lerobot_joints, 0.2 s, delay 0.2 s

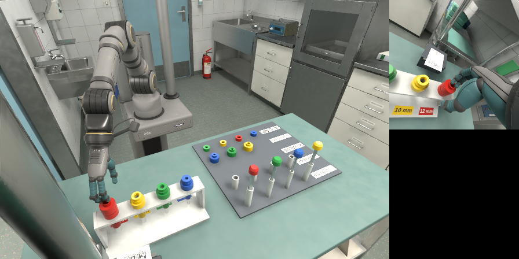R joints 31 25 9 88 -11 30 14, 566 -211 176, 2 4 -100, 87 -50 0, 43, tips 12 11 104, 18 66 105, 3 67 105. Torso joints 573. Base. Camera 972 -144 595, -75 32 -58, 41 91 -3
{"j1.pos": 30.6, "j2.pos": 25.5, "j3.pos": 8.9, "j4.pos": 88.4, "j5.pos": -10.7, "j6.pos": 29.6, "j7.pos": 14.3, "grip.pos": 53, "thumb_x.pos": 12.4, "thumb_y.pos": 11.4, "thumb_z.pos": 104.2, "index_x.pos": 18.2, "index_y.pos": 66.3, "index_z.pos": 105.3, "middle_x.pos": 3.3, "middle_y.pos": 66.8, "middle_z.pos": 105.2, "t1.pos": 572.8, "forward.pos": 0.0, "left.pos": 0.0, "turn_left.pos": 0.0}

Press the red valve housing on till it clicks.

{"j1.pos": 29.9, "j2.pos": 27.5, "j3.pos": 7.9, "j4.pos": 90.1, "j5.pos": -11.4, "j6.pos": 25.9, "j7.pos": 15.1, "grip.pos": 53, "thumb_x.pos": 12.5, "thumb_y.pos": 10.8, "thumb_z.pos": 104.2, "index_x.pos": 17.7, "index_y.pos": 66.7, "index_z.pos": 105.1, "middle_x.pos": 3.3, "middle_y.pos": 66.5, "middle_z.pos": 105.2, "t1.pos": 572.4, "forward.pos": -0.1, "left.pos": 0.0, "turn_left.pos": 0.0}
